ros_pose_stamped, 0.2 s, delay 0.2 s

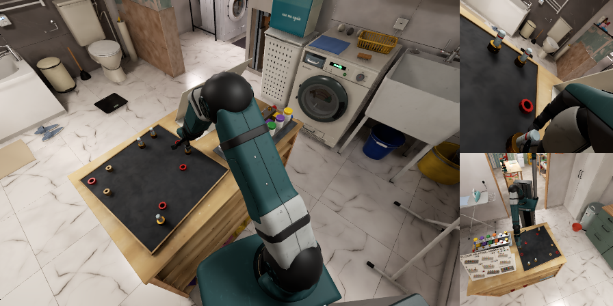R 648 148 60, 1 0 -100, 98 22 1, 4, tips 15 32 124, 16 58 125, 6 44 73. Base. Head -18 52. Camera 12 150 778, 59 -19 -79, -31 -95 0
pose: {position: {x: 0.6485, y: 0.1479, z: 0.0600}, orientation: {x: 0.625, y: 0.780, z: 0.003, w: 0.002}}
gripper: {position: 0.0039}
thumb: {thumb_x: 0.0152, thumb_y: 0.0320, thumb_z: 0.1244}
index: {index_x: 0.0158, index_y: 0.0582, index_z: 0.1253}
middle: {middle_x: 0.0063, middle_y: 0.0436, middle_z: 0.0734}
base: {forward: 0.0000, left: 0.0000, turn_left: 0.000}
head: {pan: -0.317, tilt: 0.904}

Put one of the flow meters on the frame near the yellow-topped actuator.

pose: {position: {x: 0.6536, y: 0.1279, z: 0.1060}, orientation: {x: 0.636, y: 0.772, z: 0.003, w: 0.002}}
gripper: {position: 0.0000}
thumb: {thumb_x: 0.0171, thumb_y: 0.0485, thumb_z: 0.1187}
index: {index_x: 0.0186, index_y: 0.0439, index_z: 0.1196}
middle: {middle_x: 0.0063, middle_y: 0.0436, middle_z: 0.0692}
